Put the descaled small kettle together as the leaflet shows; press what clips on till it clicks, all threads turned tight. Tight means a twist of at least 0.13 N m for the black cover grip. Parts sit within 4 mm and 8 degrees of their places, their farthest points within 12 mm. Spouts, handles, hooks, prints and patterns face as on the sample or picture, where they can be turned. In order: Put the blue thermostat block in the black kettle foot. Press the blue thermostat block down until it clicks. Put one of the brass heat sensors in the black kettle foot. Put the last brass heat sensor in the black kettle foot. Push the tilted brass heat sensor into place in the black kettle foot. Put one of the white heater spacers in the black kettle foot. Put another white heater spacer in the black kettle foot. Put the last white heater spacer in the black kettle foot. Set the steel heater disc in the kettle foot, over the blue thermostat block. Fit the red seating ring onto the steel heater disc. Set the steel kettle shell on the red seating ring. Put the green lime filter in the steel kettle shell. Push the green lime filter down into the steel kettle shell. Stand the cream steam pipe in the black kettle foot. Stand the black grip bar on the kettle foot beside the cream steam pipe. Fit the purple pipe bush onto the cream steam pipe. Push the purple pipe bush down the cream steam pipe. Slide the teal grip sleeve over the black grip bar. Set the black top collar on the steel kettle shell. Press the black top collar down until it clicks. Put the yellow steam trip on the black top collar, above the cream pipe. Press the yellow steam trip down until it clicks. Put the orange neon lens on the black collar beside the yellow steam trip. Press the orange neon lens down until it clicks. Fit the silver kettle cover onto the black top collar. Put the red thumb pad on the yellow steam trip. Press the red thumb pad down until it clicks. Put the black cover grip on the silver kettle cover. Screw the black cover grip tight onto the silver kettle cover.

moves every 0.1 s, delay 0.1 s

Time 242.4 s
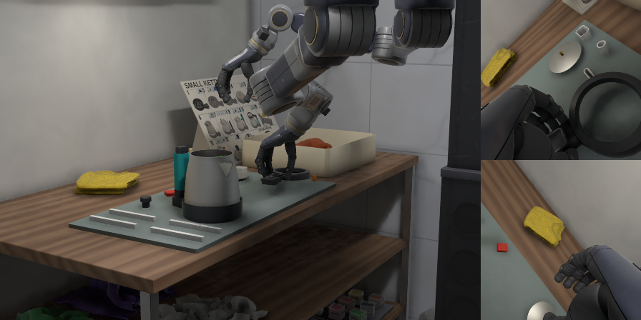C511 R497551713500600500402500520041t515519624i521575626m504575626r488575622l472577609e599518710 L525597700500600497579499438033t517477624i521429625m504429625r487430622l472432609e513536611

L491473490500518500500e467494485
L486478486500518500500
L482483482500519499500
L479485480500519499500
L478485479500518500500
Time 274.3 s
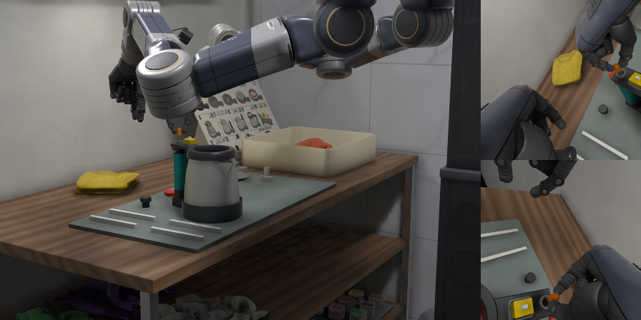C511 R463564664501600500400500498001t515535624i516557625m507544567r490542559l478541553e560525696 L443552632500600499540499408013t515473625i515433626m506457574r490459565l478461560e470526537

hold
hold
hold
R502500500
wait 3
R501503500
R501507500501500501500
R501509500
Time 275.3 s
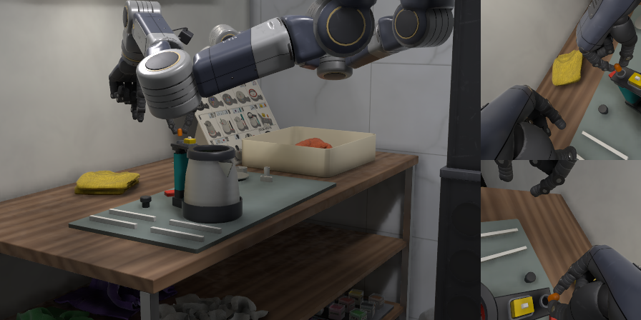C511 R463565665500600500400500498001t515535624i516557625m507544567r490542559l478541553e561527696 L442552632500600499540499408013t515473625i515433626m506457574r490459565l478461560e470526537

R501507500
R502504500
hold
hold
hold
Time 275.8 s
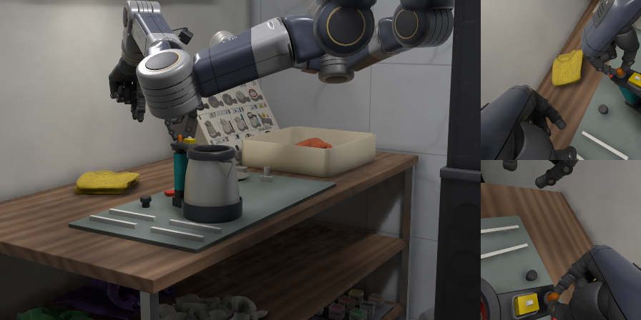C511 R463568665500600501400500498001t515535624i516557625m507544567r490542559l478541553e561528696 L442552632500600499540499408013t515473625i515433626m506457574r490459565l478461560e470526537

Rt500502499i500497499
Rt500501500i500499500
Rt500499500i500502500
Rt500497500i500503500
Rt500496500i499504500
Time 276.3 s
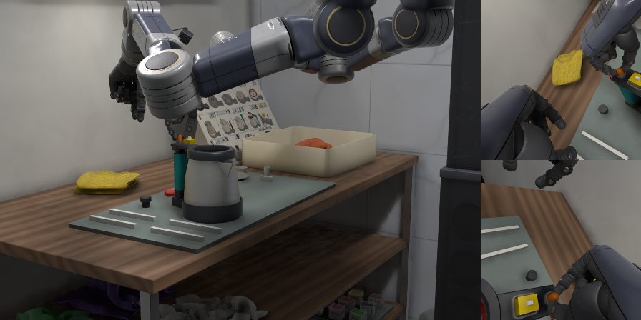C511 R463568665500600501400500498003t515534624i516558626m507544567r490542559l478541553e561528696 L442552632500600499540499408013t515473625i515433626m506457574r490459565l478461560e470526537

Ri499504500
Rt500499500m500499503r500499503l500499502
Ri500502500m500498504r500498503l500498503
R501497500m500499504r500498503l500499502
R501493500r500499503l500500502
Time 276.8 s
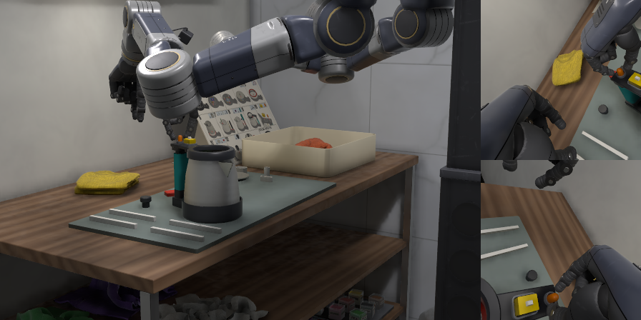C511 R463568665500600501400500498007t515531624i515563626m507542570r490540562l478539556e561528696 L442552632500600499540499408013t515473625i515433626m506457574r490459565l478461560e470526537

R499490499m500500502l501500502
R495488498m500500502r500500502
R492490499l501500502
R491495499499500500500m499501501r500501501
R494498498m499501501r500501501l500500502
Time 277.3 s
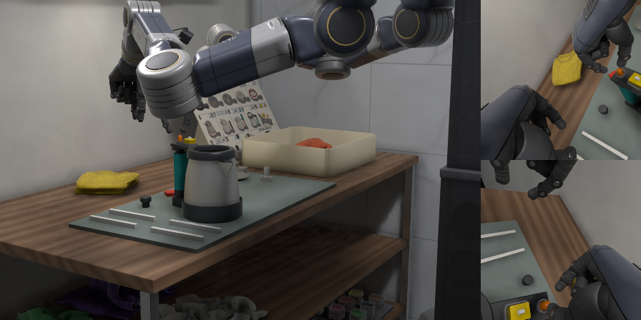C511 R460563664500600500400500498007t515531624i515563626m507542573r490539565l479539558e558525694 L443552632500600499540499408013t515473625i515433626m506457574r490459565l478461560e470526537

R498499499500500500500
hold
hold
R502503500
R501507500
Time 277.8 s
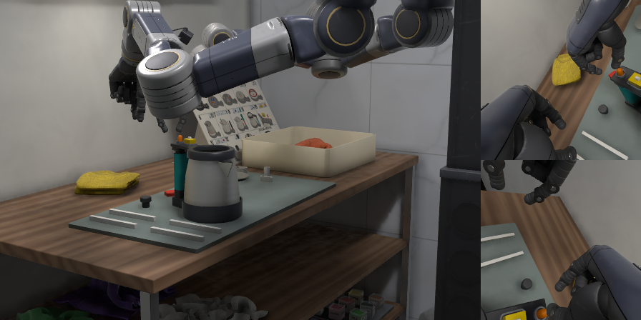C511 R458564664500600500400500498008t515531624i516563626m506543574r490540566l478539560e557525694 L443551632500600499540499408013t515473625i515433626m506457574r490459565l478461560e470526537

R501510500
R502511500
R503513500t500498501e501503500
R502516501
R500517501t501495502
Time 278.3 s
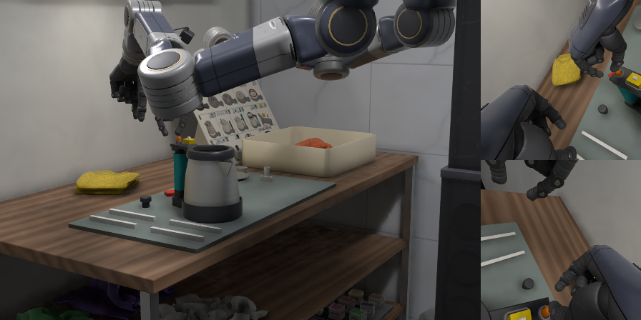C511 R458565664499600500400499498004t514534623i516563626m506543574r490540566l478539560e557525694 L443551631500600499540499408013t515473625i515433626m506457574r490459565l478461560e470526537

R498517501t501494502
R498517501t501492503
R499517502
R500517502t501490503
R502516501t501488503
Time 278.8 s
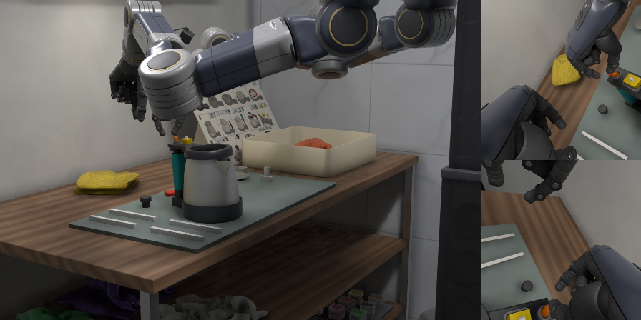C511 R457565664499600500400499498002t516536623i516563626m506543574r490540566l478539560e555525693 L443551632500600499540499408013t515473625i515433626m506457574r490459565l478461560e470526537

R504511501t500487503
R505505502t500486503
R505499501t501488503
R505495500
R505494499t501495501
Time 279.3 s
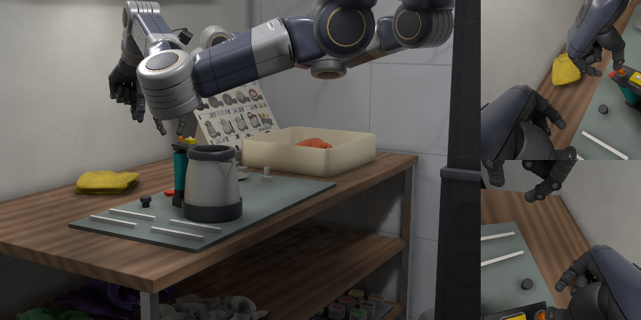C511 R458565664501600500400501498016t516522626i516563626m506543574r490540566l478539560e556525694 L442552632501600499540499408013t515473625i515433626m506457574r490459565l478461560e470526537

Rt500504499
Rt499508498
Rt499508498
R501499501t500502499i500503500
R503496505
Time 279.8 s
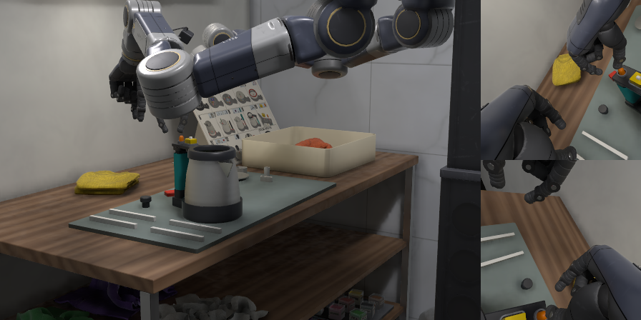C511 R458564664500600500400500498009t515529625i516564626m506543574r490540566l478539560e557525694 L442551632500600499540499408013t515473625i515433626m506457574r490459565l478461560e470526537

R506495511
R513504523t500499500
R520516537500501500500e525509512
R524522544i499500500e529512512
R524523545e529514509
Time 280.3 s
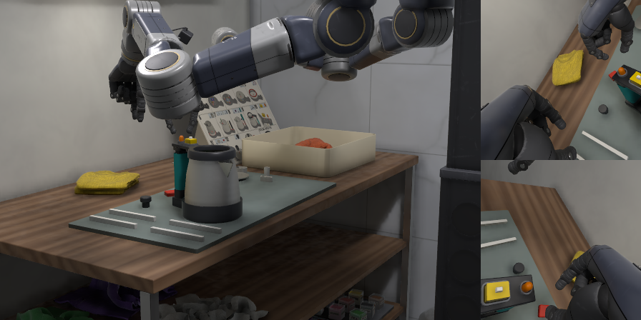C511 R466568679500600500400500499012t515527625i516566626m506544574r490540566l478539560e567528699 L443551632500600499540499408013t515473625i515433626m506457574r490459565l478461560e470526537

R523523544500501500500e527515506
R523523544e525512505
R523523544e523511503
R523522544500501500500e520510501
R523522545e517509500
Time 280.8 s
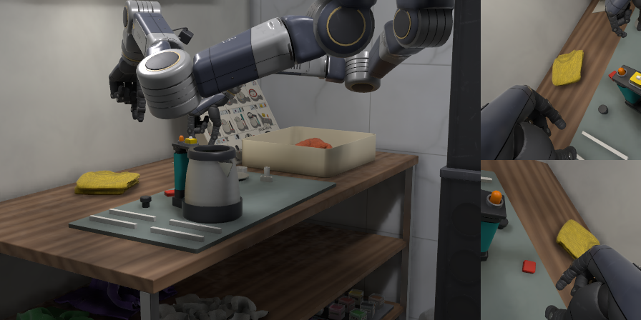C511 R478581704500600500400500500012t515527625i515566626m506543574r490540566l478539560e582535702 L443551632500600499540499408013t515473625i515433626m506457574r490459565l478461560e470526537

R523523545e514509499
R523523544500501500500e511507499
R523522543
R523521543501501500500
R521521539
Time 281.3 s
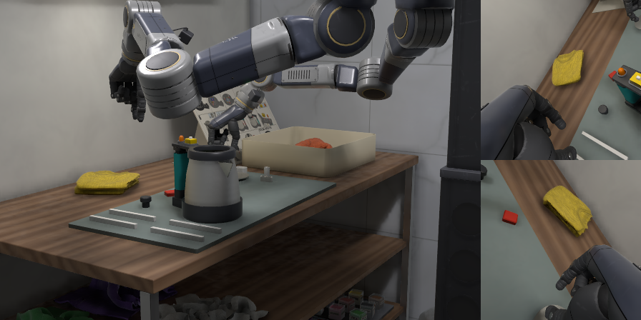C511 R490594729500600500400500502012t515527625i515566626m506543574r490540566l478539560e588539701 L443551632500600499540499408013t515473625i515433626m506457574r490459565l478461560e470526537

R515518528
R508514515
R503507505
R501501500
hold
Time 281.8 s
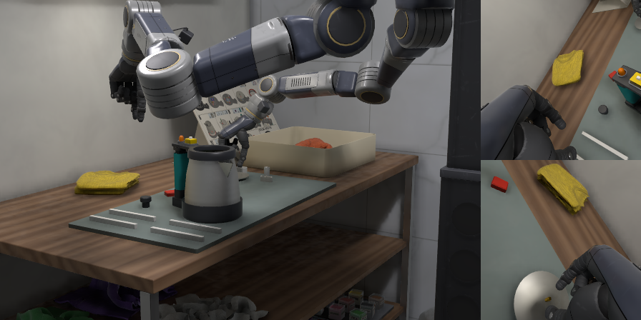C511 R494600737500600500400500502012t515527625i515566626m506543574r490540566l478539560e587541700 L443551632500600499540499408013t515473625i515433626m506457574r490459565l478461560e470526537

hold
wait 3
R500499498
hold
hold
hold
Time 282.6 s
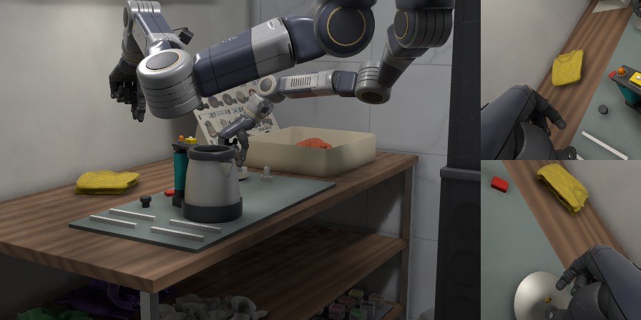C511 R494600737500600500400500502012t515527625i515566626m506543574r490540566l478539560e587541700 L443551632500600499540499408013t515473625i515433626m506457574r490459565l478461560e470526537

R501504499t500503499i500497499
R501508499t500507498i501493498m500500499r500500499l500500499
R501510499t500501500i500498500m500500501r500500501l501500500
R501509499t500503499i500497499m500500499r500500499l501500499
R501505499t501506499i501494499m500500497r500500497l500500497
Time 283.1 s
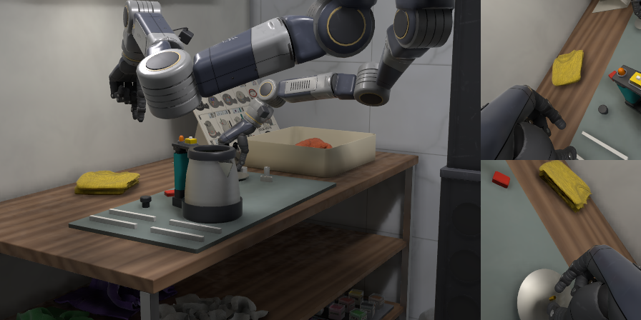C511 R494605737500600500400500502007t515531624i515562625m506543574r490540566l479539559e586542699 L443552632500600499540499408013t515473625i515433626m506457574r490459565l478461560e470526537

Rt501510497i502491497l500500497
R501500499t500507498i501493498m500500497r500500497
Rt500505499i500495499m500500497r500500497l501501498
Rm500500497l501501498
Rm500500497r500500497l501501498
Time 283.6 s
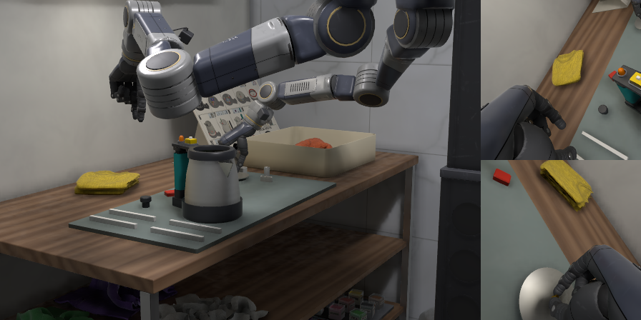C511 R494605737500600500400500502000t516538622i516555623m506543568r490540561l479540555e585542699 L443551632500600499540499408013t515473625i515433626m506457574r490459565l478461560e470526537

Rt501506499i501495499m500500497r500501497l500500498
Rm500500497l500500498
Rt501507498i501494498m500500497r500501498l500500498
R501500499m500501498r500501498l500501498
Rt500507498m500501498
Rr499501499
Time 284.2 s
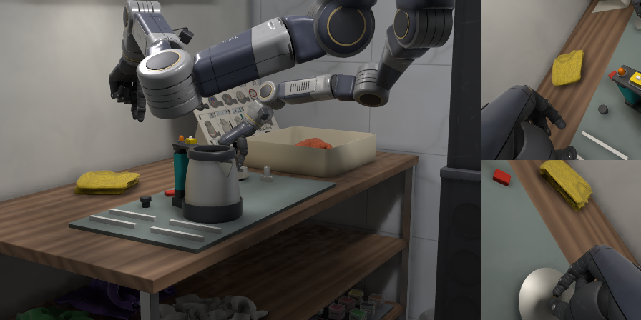C511 R494605737500600500400500502000t516538623i517554624m506545563r490542557l478541551e585542699 L443551632500600499540499408013t515473625i515433626m506457574r490459565l478461560e470526537

Rr499501499
R501496499
R501489499
R499479491e507493505
R498472477e512492507
R497470465
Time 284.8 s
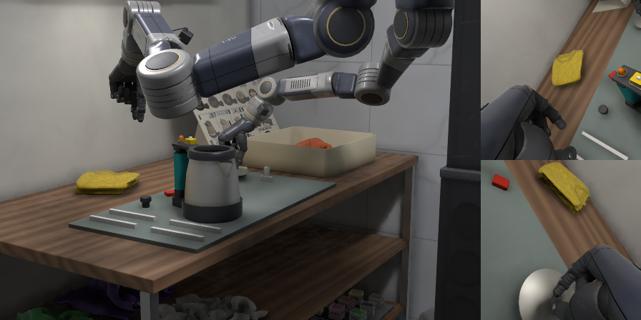C511 R494599734500600500400500502000t515538623i517555624m506545563r490542556l478541551e589540701 L442552632500600499540499408013t515473625i515433626m506457574r490459565l478461560e470526537

R496472458
R496475455
R495477453
R495477453e500495503
R495477453499499500500e496493504
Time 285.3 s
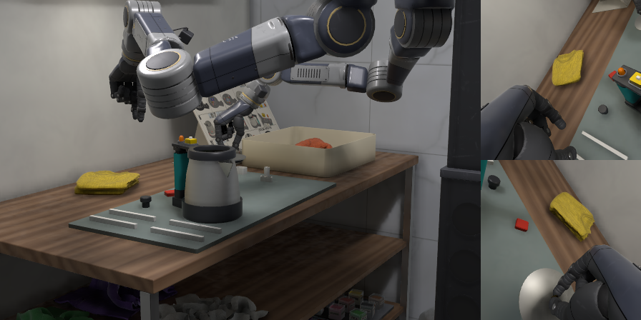C511 R491585711500600500400500502000t515538623i517555624m506545563r490542556l478541551e594539702 L443552632500600499540499408013t515473625i515433626m506457574r490459565l478461560e470526537

R495476454e492493503
R495476454
R495476454
R495476454
R495477454500499500500e478490501
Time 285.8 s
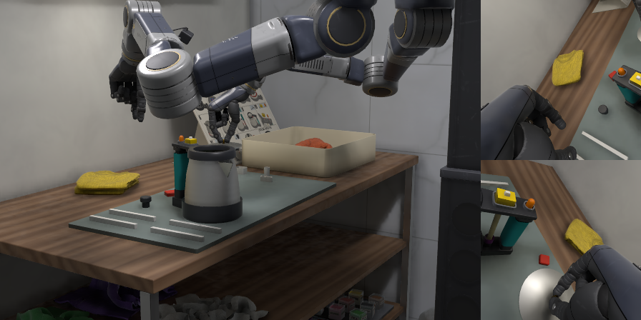C511 R488572686500600500400500501000t515538623i517555624m506545563r490542556l478541551e588536703 L443551632500600499540499408013t515473625i515433626m506457574r490459565l478461560e470526537

R496477454e476488500
R496477454e472488498
R495476454t502508498r500501500e469488496
R495477454e467487494
R495477453
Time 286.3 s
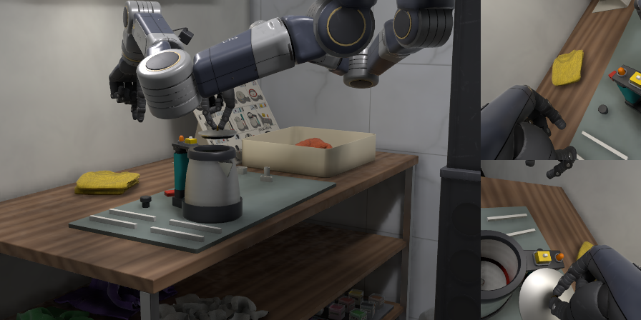C511 R485560661500600500400500501000t516539623i517555624m506545563r490543556l478541551e573529701 L443552632500600499540499408013t515473625i515433626m506457574r490459565l478461560e470526537

R496488456
R497507462t500507497i501492497
R499519474
R500520488
R501513497e501504499
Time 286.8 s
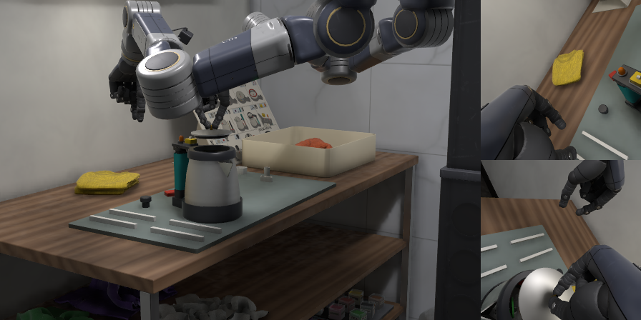C511 R482561642500600500400500500000t516539623i516555624m506545563r490543556l478541551e563531696 L442552632500600499540499408013t515473625i515433626m506457574r490459565l478461560e470526537

R502506500
hold
hold
hold
R501499500
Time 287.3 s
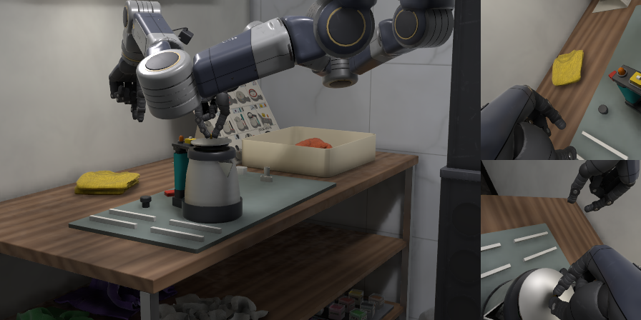C511 R482563641500600500400500501000t516539623i516555624m506545563r490543556l478541551e563531696 L443552632500600499540499408013t515473625i515433626m506457574r490459565l478461560e470526537

hold
R501499501
hold
hold
hold
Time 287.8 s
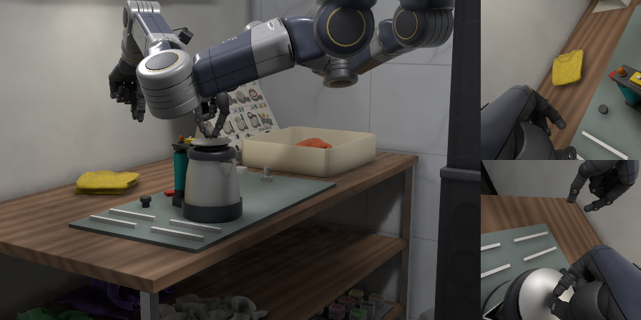C511 R482563642500600500400500500000t516539623i516555624m506545563r490543556l478541551e563531696 L442552632500600499540499408013t515473625i515433626m506457574r490459565l478461560e470526537

R502502500499500501500
R503505500499500502500
R503507500499500502500
R502508499
R502508499
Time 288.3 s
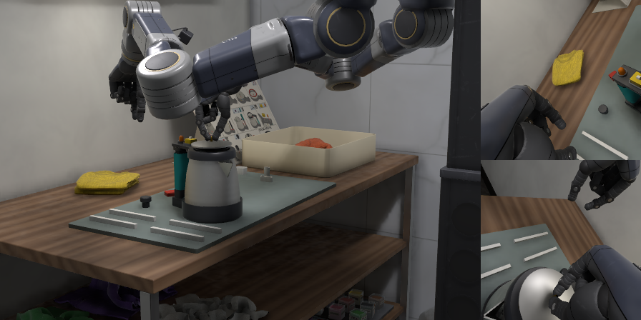C511 R483566642498600498400498501000t516539623i516555624m506545563r490543556l478541551e566534696 L443552632500600499540499408013t515473625i515433626m506457574r490459565l478461560e470526537

R502507500
R502509500
R502513500
R503516500
R503518500
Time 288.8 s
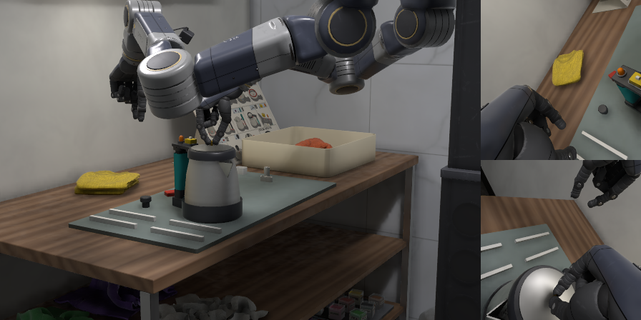C511 R483567641496600498400496501000t516539622i516555624m506545563r490543556l478541551e567535696 L443551632500600499540499408013t515473625i515433626m506457574r490459565l478461560e470526537

R502518501
hold
R502514500
R501510500
R501507500
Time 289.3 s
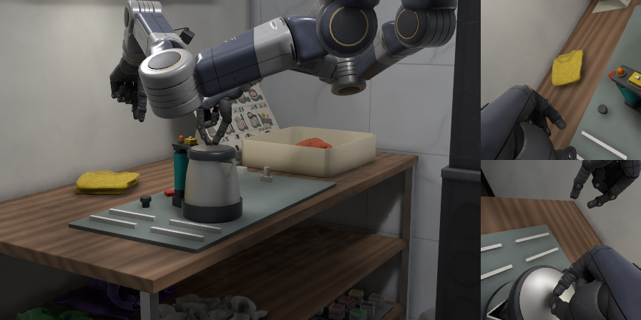C511 R483567641496600498400496500000t516539622i516555624m506545563r490543556l478541551e566535696 L443552632500600499540499408013t515473625i515433626m506457574r490459565l478461560e470526537

R501503500
hold
R502503500
hold
hold
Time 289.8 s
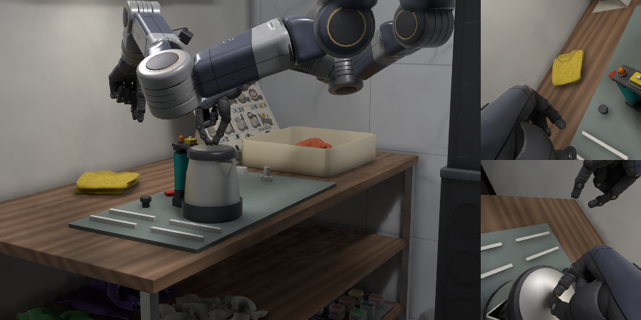C511 R483567641498600498400498500000t516539622i516555624m506545563r490543556l478541551e566535696 L443551632500600499540499408013t515473625i515433626m506457574r490459565l478461560e470526537

R501499500500500500500
hold
hold
hold
hold
Rt500505499i501495499
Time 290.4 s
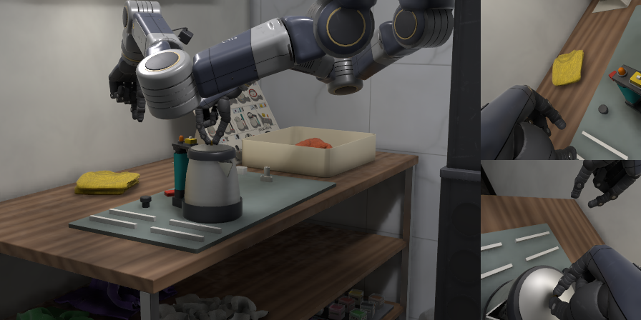C511 R483567641498600498400498500000t516538623i516555624m506545563r490543556l478541551e566535696 L442551632500600499540499408013t515473625i515433626m506457574r490459565l478461560e470526537

Rt500501500i500499500
Rt500499500i500501500
Rt500497500i500502500
hold
Rt500499500
Rt500499500
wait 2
R502496500
R502492500
R501489500m500500501
